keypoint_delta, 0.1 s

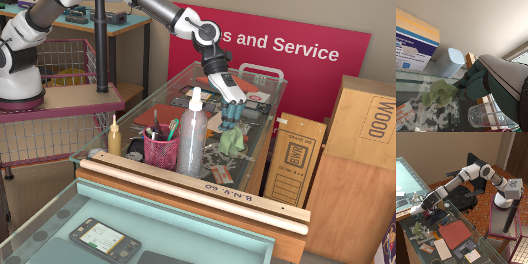R 122 431 849, -3 99 -10, 65 -5 -76, 0, tips 15 38 126, 22 50 126, 4 47 126, -13 47 121. Camera 1441, 5 48 88, 100 -10 0

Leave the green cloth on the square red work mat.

R501495501500500501500500501t501516495i498491497m500496498r500501500
